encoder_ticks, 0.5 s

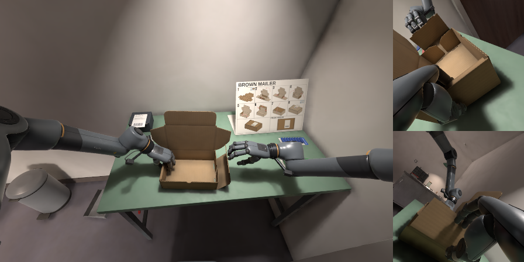R joints 66 71 -117 89 29 62 31, 505 -173 111, 8 68 -73, 9 72 69, 47, tips 17 15 124, 26 78 125, 6 79 124, -15 78 121. L joints 83 55 -129 85 -4 33 64, 519 142 26, 0 0 -100, 3 100 0, 4, tips 17 -38 123, 24 -58 125, 6 -59 124, -14 -59 121. Torso joints 716. Base. Head -1 45. Camera 132 -1 654, 71 -1 -70, -1 -100 0
2803,2852,720,3058,2383,2752,2399,47,17,15,124,26,78,125,6,79,124,-15,78,121,2997,2676,584,3012,1999,2421,2779,4,17,-38,123,24,-58,125,6,-59,124,-14,-59,121,716,0,0,2048,2041,2557

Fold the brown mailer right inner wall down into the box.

2756,2777,761,3038,2426,2738,2357,47,17,15,124,27,78,126,6,79,125,-15,78,121,2997,2676,585,3013,1998,2420,2779,0,21,-61,113,23,-42,118,6,-54,122,-14,-56,120,716,0,0,2048,2040,2557
